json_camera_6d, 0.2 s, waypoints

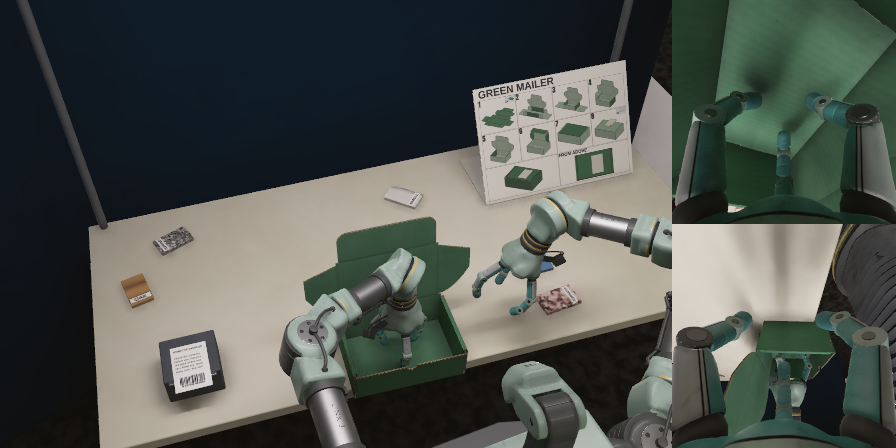R 347 149 1658, -34 70 62, -26 57 -78, 81, tips 0 -48 147, 42 24 147, -42 25 146. L 141 262 1683, 5 71 70, -93 -23 29, 57, tips 0 36 147, 32 -18 147, -31 -18 147. Base. Camera 1409, -4 -71 -70
{"right": {"position": [0.347, 0.149, 1.658], "rotation": [0.904, 0.427, 0.008, -0.261, 0.566, -0.782], "gripper": 0.081, "thumb": [0.000, -0.048, 0.147], "index": [0.042, 0.024, 0.147], "middle": [-0.042, 0.025, 0.146]}, "left": {"position": [0.141, 0.262, 1.683], "rotation": [-0.367, 0.667, -0.649, -0.929, -0.228, 0.291], "gripper": 0.057, "thumb": [0.000, 0.036, 0.147], "index": [0.032, -0.018, 0.147], "middle": [-0.031, -0.018, 0.147]}, "base": [0.000, 0.000, 0.000]}

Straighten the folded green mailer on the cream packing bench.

{"right": {"position": [0.371, 0.137, 1.671], "rotation": [0.873, 0.483, 0.057, -0.246, 0.539, -0.806], "gripper": 0.081, "thumb": [0.000, -0.048, 0.147], "index": [0.042, 0.024, 0.147], "middle": [-0.042, 0.025, 0.146]}, "left": {"position": [0.155, 0.259, 1.687], "rotation": [-0.282, 0.688, -0.669, -0.958, -0.164, 0.236], "gripper": 0.057, "thumb": [0.000, 0.037, 0.147], "index": [0.032, -0.018, 0.147], "middle": [-0.032, -0.018, 0.147]}, "base": [0.000, 0.000, 0.000]}
